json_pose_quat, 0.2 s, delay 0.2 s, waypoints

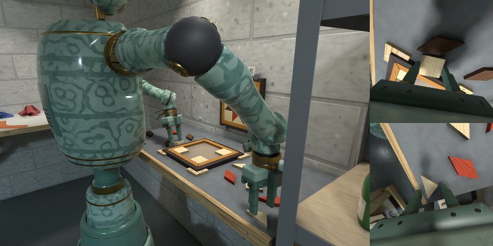R 238 -551 901, 0 0 -100, 99 -12 0, 50. L 359 42 891, 0 -30 -95, 94 33 -10, 54. Base. Camera -226 -869 1275, 55 79 -26, 81 -58 -2
{"right": {"position": [0.238, -0.551, 0.901], "rotation": [0.001, 0.748, 0.664, 0.000], "gripper": 0.050}, "left": {"position": [0.359, 0.042, 0.891], "rotation": [0.086, 0.567, 0.810, -0.123], "gripper": 0.054}, "base": [0.000, 0.000, 0.000]}

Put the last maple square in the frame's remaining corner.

{"right": {"position": [0.239, -0.551, 0.902]}, "left": {"position": [0.359, 0.041, 0.900], "gripper": 0.052}}
